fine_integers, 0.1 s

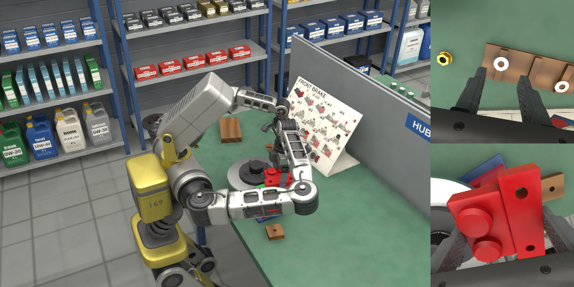R 393 -87 172, -11 -1 -99, -26 -96 4, 90. L 559 179 73, 0 0 -100, 18 98 0, 40. Base. Camera -223 -1075 1149, 29 76 -58, 92 -39 -5
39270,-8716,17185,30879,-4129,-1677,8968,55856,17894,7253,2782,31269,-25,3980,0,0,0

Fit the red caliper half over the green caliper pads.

37399,-7476,17263,31226,-833,-2053,7962,55820,17936,7263,2782,31264,-27,3980,-2,-7,-3
